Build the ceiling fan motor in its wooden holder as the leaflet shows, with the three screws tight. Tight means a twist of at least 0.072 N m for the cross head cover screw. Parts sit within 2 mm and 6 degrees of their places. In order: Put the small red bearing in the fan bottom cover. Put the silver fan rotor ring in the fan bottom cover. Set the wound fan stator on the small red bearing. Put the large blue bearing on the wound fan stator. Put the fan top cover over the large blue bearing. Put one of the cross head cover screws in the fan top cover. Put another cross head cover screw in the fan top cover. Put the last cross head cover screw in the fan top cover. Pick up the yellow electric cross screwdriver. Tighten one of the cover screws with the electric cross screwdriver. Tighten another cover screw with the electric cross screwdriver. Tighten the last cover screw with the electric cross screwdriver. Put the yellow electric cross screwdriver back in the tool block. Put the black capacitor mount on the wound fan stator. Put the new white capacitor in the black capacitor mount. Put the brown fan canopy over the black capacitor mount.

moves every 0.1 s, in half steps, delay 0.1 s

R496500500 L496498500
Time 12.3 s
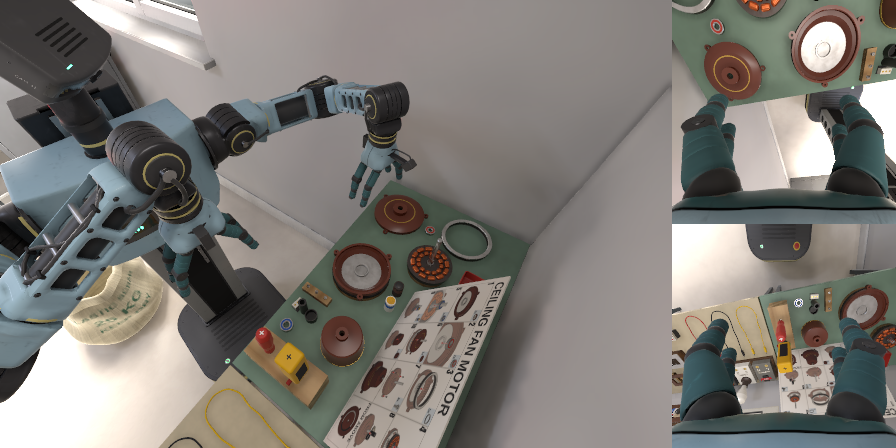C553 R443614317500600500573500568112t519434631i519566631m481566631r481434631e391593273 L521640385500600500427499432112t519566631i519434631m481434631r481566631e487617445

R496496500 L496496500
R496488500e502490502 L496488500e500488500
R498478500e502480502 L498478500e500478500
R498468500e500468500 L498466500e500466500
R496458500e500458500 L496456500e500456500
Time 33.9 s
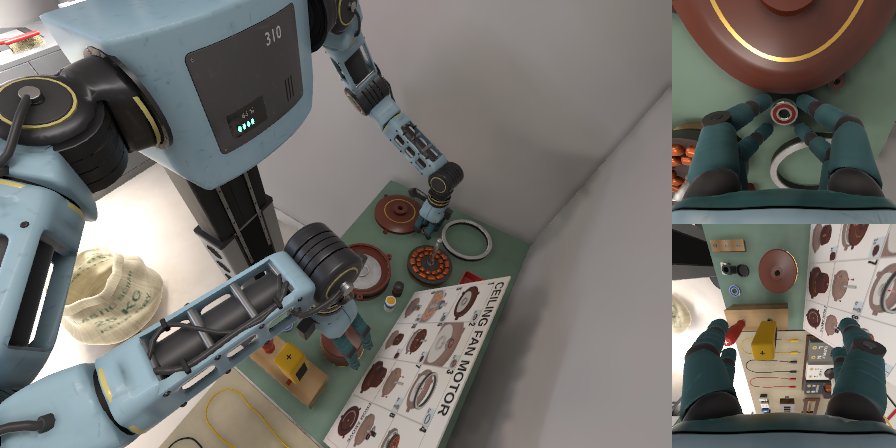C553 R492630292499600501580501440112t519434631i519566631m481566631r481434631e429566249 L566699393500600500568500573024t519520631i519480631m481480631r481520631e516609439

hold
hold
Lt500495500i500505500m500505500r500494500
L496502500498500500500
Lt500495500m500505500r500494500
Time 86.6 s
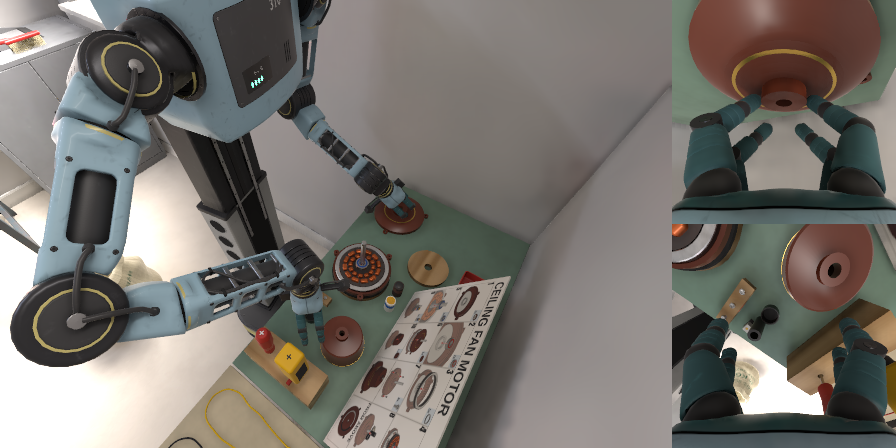C553 R479676318500600500514500401112t519434631i519566631m481566631r481435631e424582281 L549691413557579525460500591045t518531631i519469631m481480631r481521631e467618447

Lm500505500r500496500
Lm500505500r500496500
Lm500505500r500496500
Lm500505500r500496500
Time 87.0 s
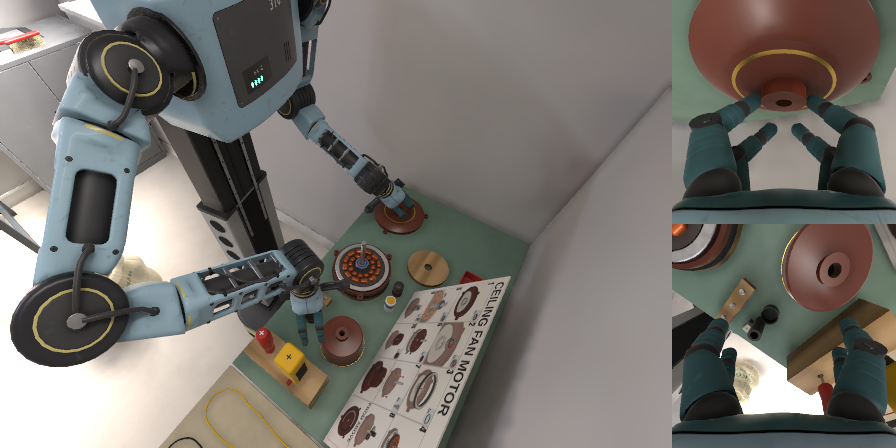C553 R479676318500600500514500401112t519434631i519566631m481566631r481435631e424582281 L549691413557579525460500591045t518531631i519469631m481485631r481516631e467618447

Lm500505500r500496500
Lm500505500r500496500
Lm500505500r500496500
Lm500505500r500496500
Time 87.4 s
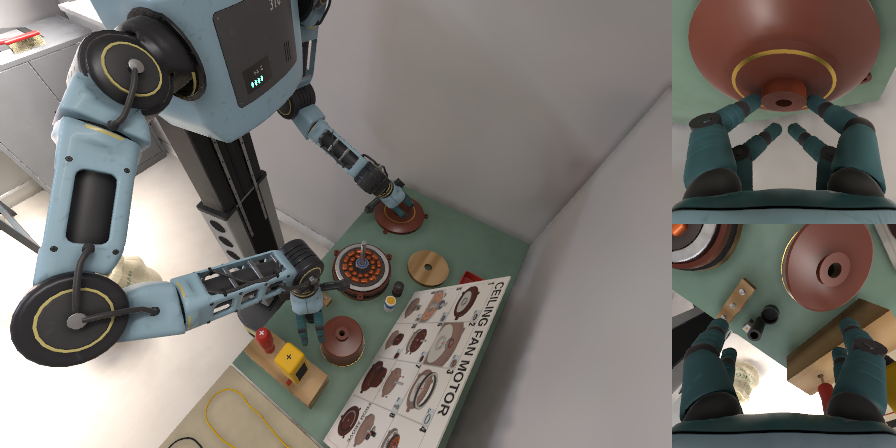C553 R479676318500600500514500401112t519434631i519566631m481566631r481435631e424582281 L549691413557579525460500591045t518531631i519469631m481491631r481512631e467618447

Lt500495500i500507500m500506498r500495498
Lt500487497i500520496m500516491r500484492
Lt501500500i500499500m500501500r500496500
Lt500502500i500498500
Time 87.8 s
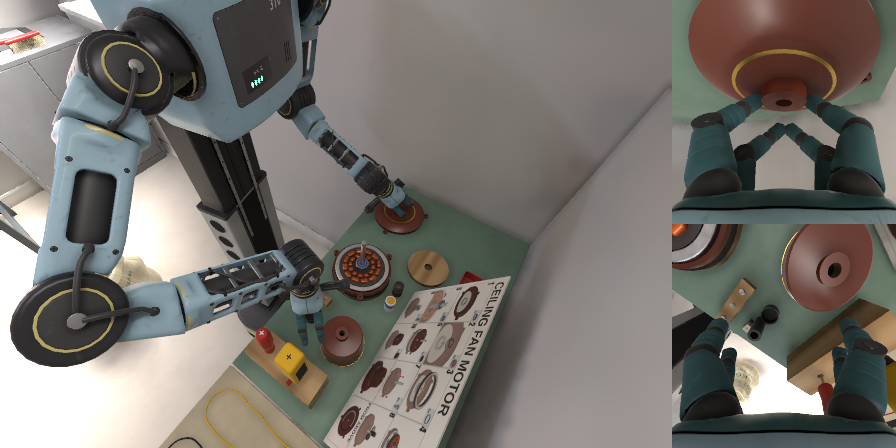C553 R479676318500600500514500401112t519434631i519566631m481566631r481435631e424582281 L549691413557579525460500591040t518528631i519471631m481496630r481507630e467618447

hold
Lt500495500i500509499m500507497r500494497
Lt500487497i500520495m500518490r500484491
Lt500481494i500529490m500526483r500476484
L498498502t500481494i500529490m500526483r500475484
L498484500t500481494i500530489m500527483r500475484
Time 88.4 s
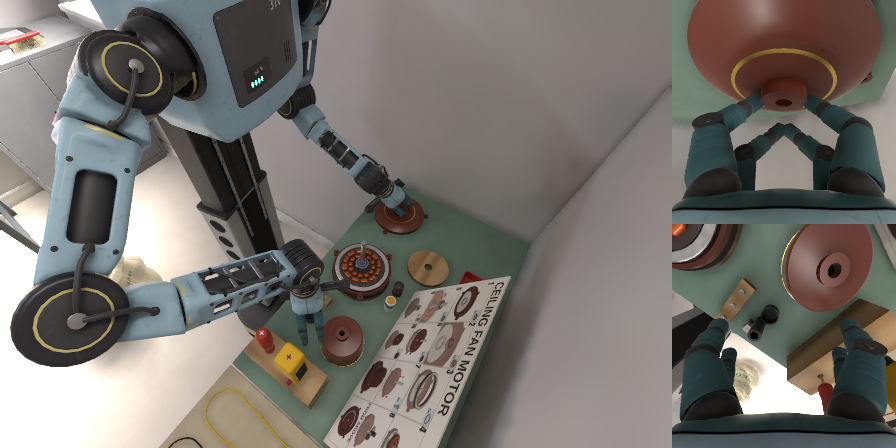C553 R479676318500600500514500401112t519434631i519566631m481566631r481435631e424582281 L549691413557579525460500591039t518527630i519472631m481496631r481506630e467618447

L496466498500502502500t500481494i500531489m500527482r500474484
L494442492500506504500t500479493i500533487m500529480r500472481
L486422484500512506500
L481418474500520508500
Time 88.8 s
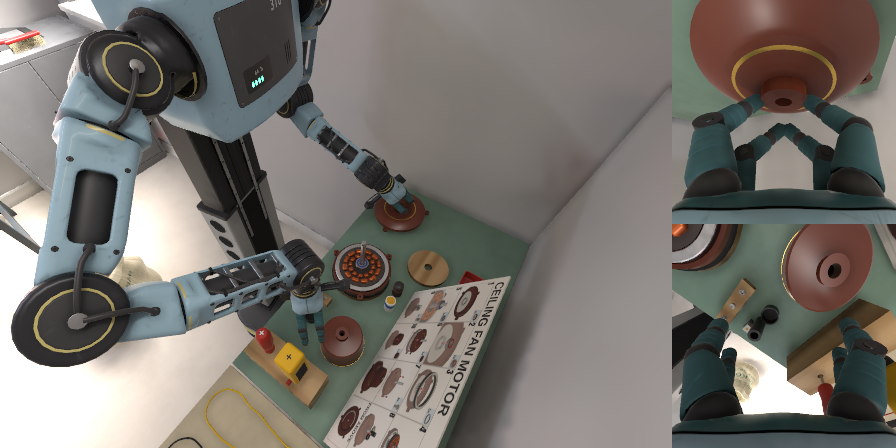C553 R479676318500600500514500401112t519434631i519566631m481566631r481435631e424582281 L549685412556580524462499592039t519527630i519472631m481496630r481506630e465617448

L475420469500526512500
L477430467500530512500
L475440465500532512500
L477448465500534512500
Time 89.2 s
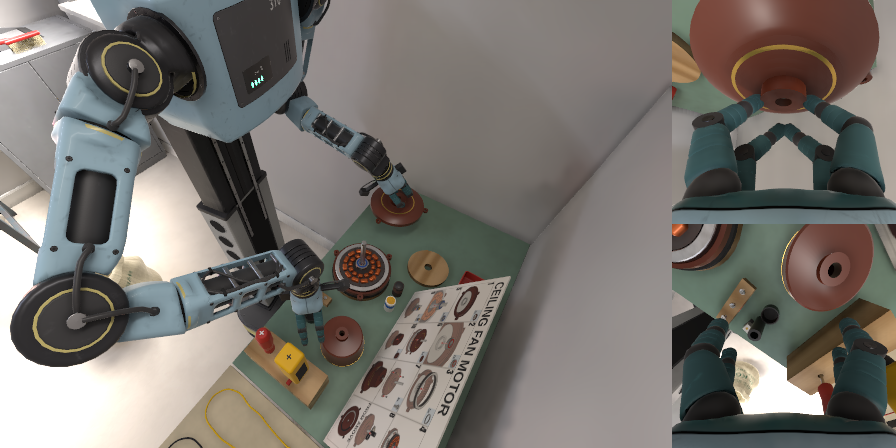C553 R479676318500600500514501401112t519434631i519566631m481566631r481435631e424582281 L545672406554583515477497597039t519527630i519472631m481496630r481506630e461616451

L475452465500534512500
L475456465500534510500
L473456463498536508500
L473458461498536508500
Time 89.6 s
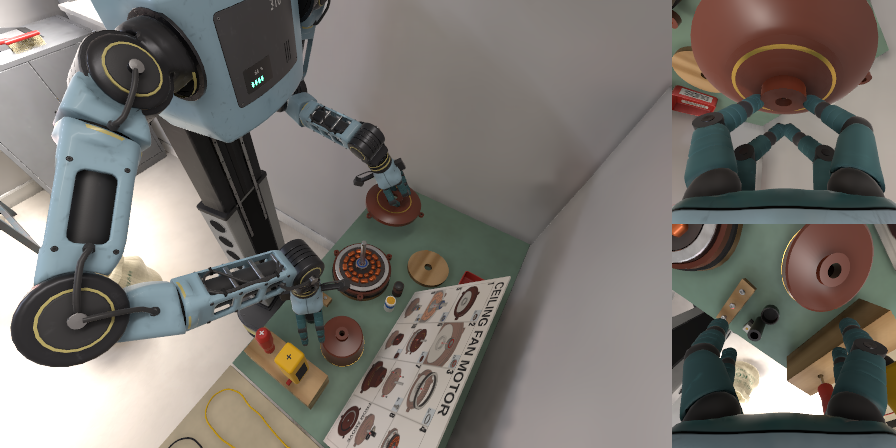C553 R479676318500600500514501401112t519434631i519566631m481566631r481435631e424582281 L541664399550587504498496600039t519527630i519472631m481496630r481506630e461616453

L473458461498536508500
L473460461498534506500
L473462459496536506500
L471462457496536504500
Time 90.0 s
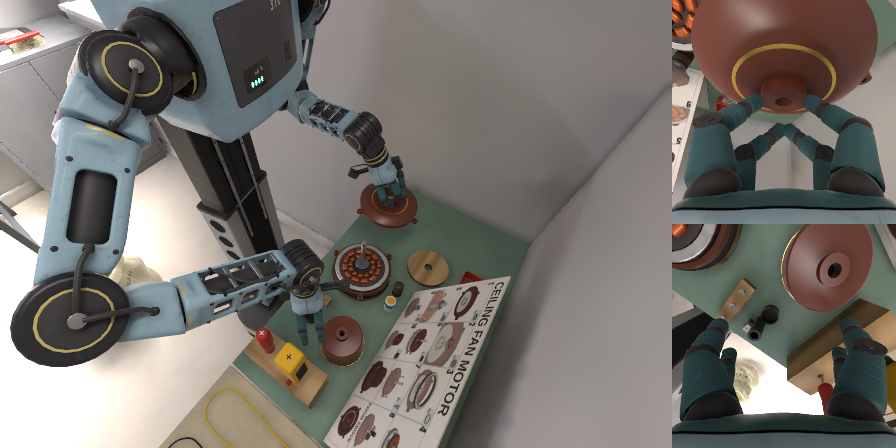C553 R479676318500600500514500401112t519434631i519566631m481566631r481435631e424582281 L536657391546589493520498598039t519527630i519472631m481496630r481506630e462616454

L471464459496536504500
L471466459496536502500
L469466457496534502500
L469468455494534500500
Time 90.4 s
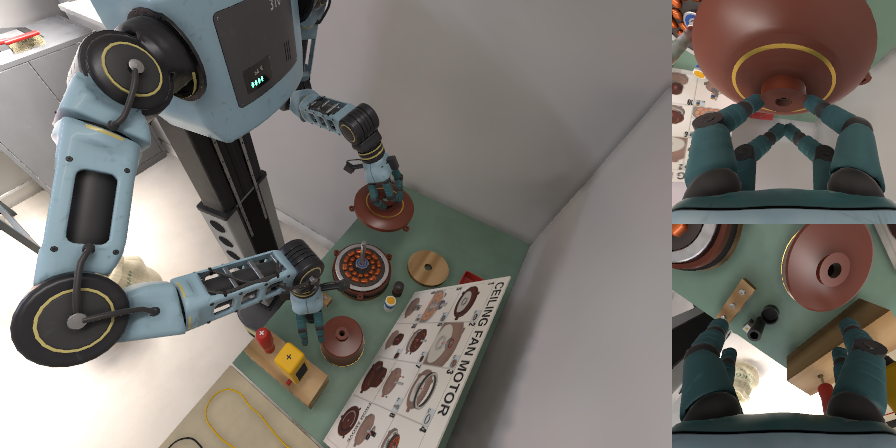C553 R479676318500600500514500401112t519434631i519566631m481566631r481435631e424582281 L531651383541589481541501591039t519527630i519472631m481496630r481506630e465617455

L469468455494536498500
L469472457494536498500
L469472455494536498500
L469474455492534496500
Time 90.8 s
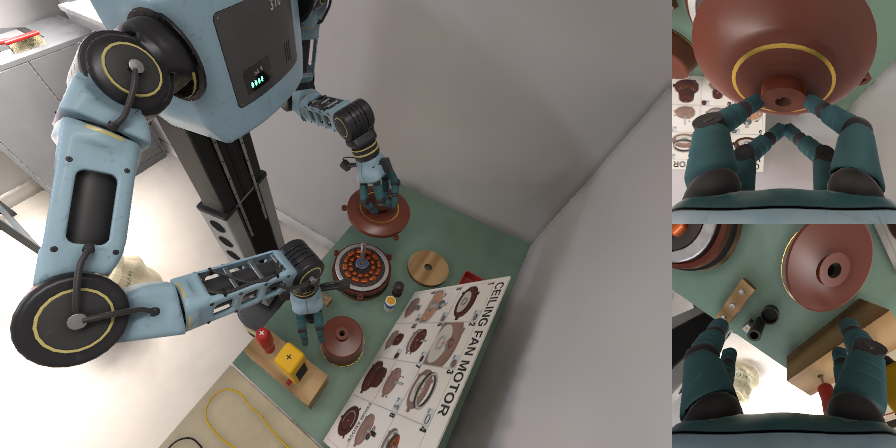C553 R479676318500600500514501401112t519434631i519566631m481566631r481435631e424582281 L526646374537588470560503580039t519527630i519472631m481496630r481506630e468617455

L467476453492534496500
L467480453492536494500e512502494
L467484453492536492500
L467490451492534492500
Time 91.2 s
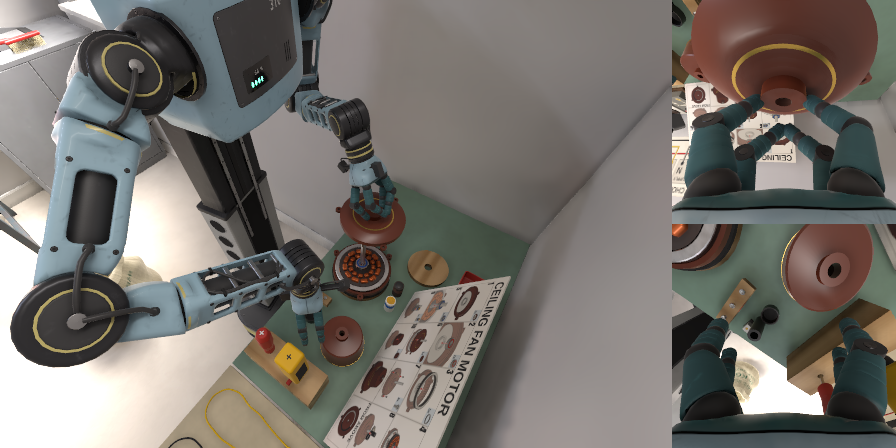C553 R479676318500600500514500401112t519434631i519566631m481566631r481435631e424582281 L520643365532585458576504565039t519527630i519472631m481496630r481506630e471618454

L467496453492532492500
L471510459492532492500
L475522467492530490500
L484524480492524492500
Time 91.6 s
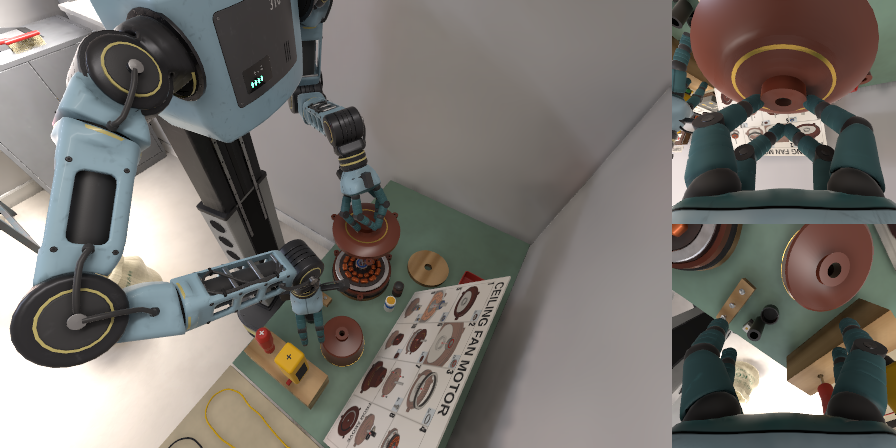C553 R479676318500600501514501401112t519434631i519566631m481566631r481435631e424582281 L515643356527581449587502549039t519527630i519472631m481496630r481506630e474618454

L490520492494516494500
L496512502
hold
hold
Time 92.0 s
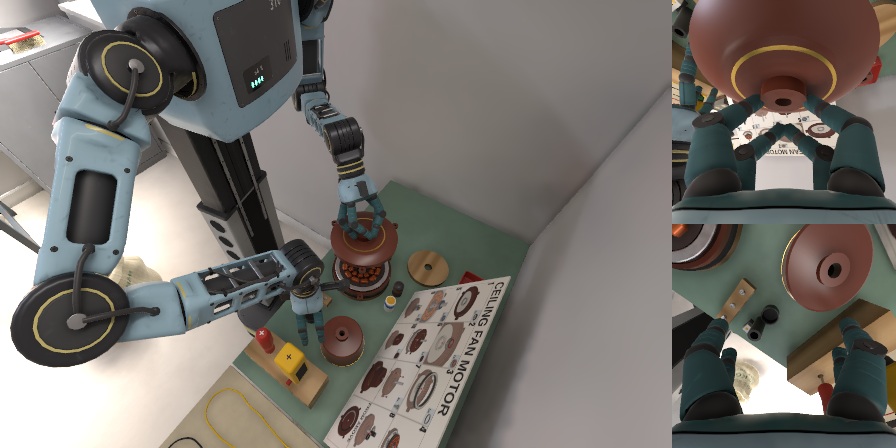C553 R479676318500600500514500401112t519434631i519566631m481566631r481435631e424582281 L513647354525579444591500541039t519527630i519472631m481496630r481506630e476618456

hold
hold
hold
hold
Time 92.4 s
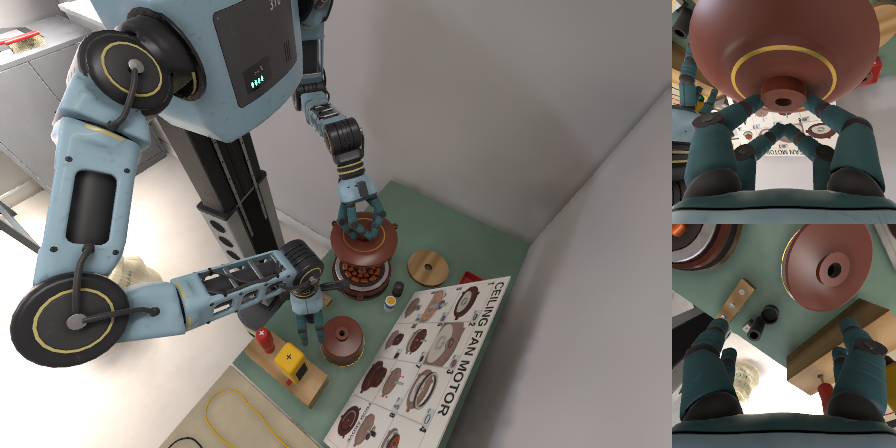C553 R479676318500600501514501401112t519434631i519566631m481566631r481435631e424582281 L513647354525579444591500540039t519527630i519472631m481496630r481506630e476618456

L500496504
hold
hold
L500506502500502500500
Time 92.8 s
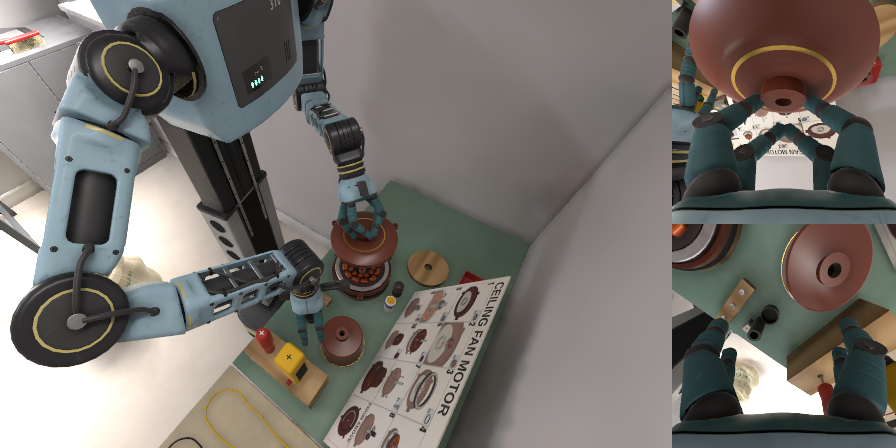C553 R479676318500600501514501401112t519434631i519566631m481566631r481435631e424582281 L513647354525579444591500540039t519527630i519472631m481496630r481506630e476618456

L502516500500504498500
L502532500
L500540502
L498536502
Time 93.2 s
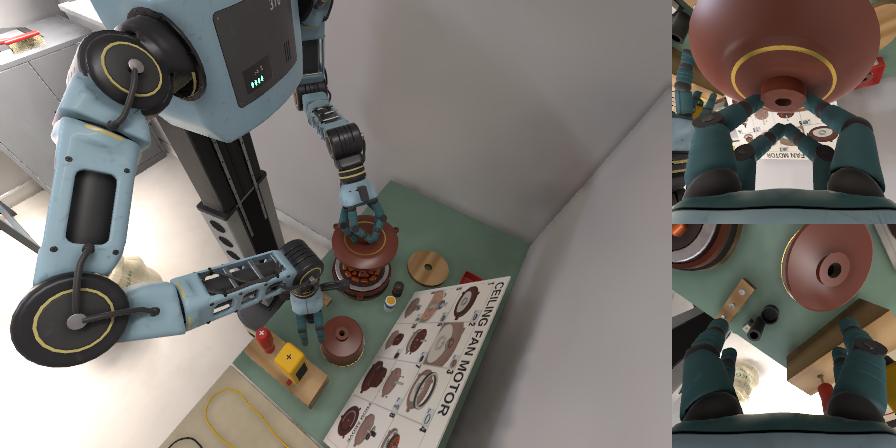C553 R479676318500600501514501401112t519434631i519566631m481566631r481435631e424582281 L514651353525579443592499539039t519527630i519472631m481496630r481506630e477618457

L498526504
L498516504
L498516504
L498530502e494500498
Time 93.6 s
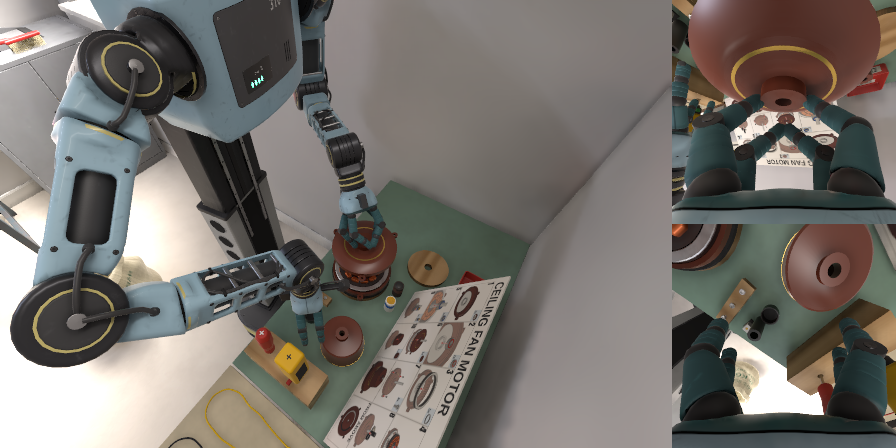C553 R479676318500600501514501401112t519434631i519566631m481566631r481435631e424582281 L514656353525579443592499539039t519527630i519472631m481496630r481506630e477618458

L498548502e494500498
L498566504e496500496
L498574504
L498578504
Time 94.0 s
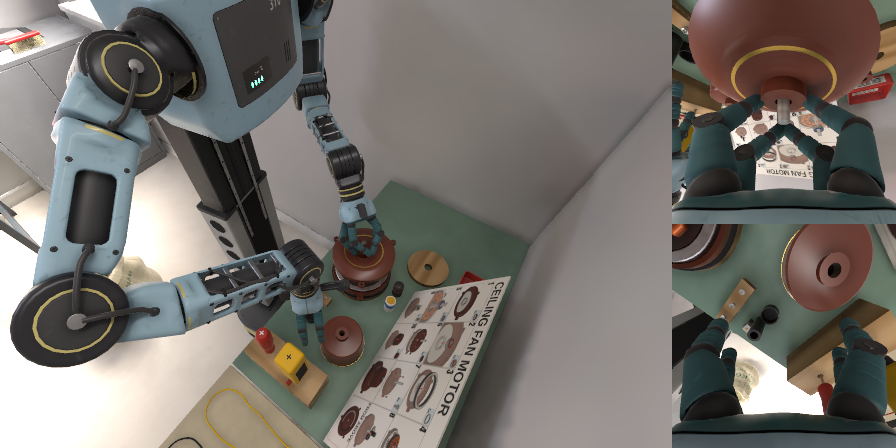C553 R479676318500600500514500401112t519434631i519566631m481566631r481435631e424582281 L514666353525579443592499539039t519527630i519472631m481496630r481506630e477618457

L498576504
L498560504
L498540504
L498518504
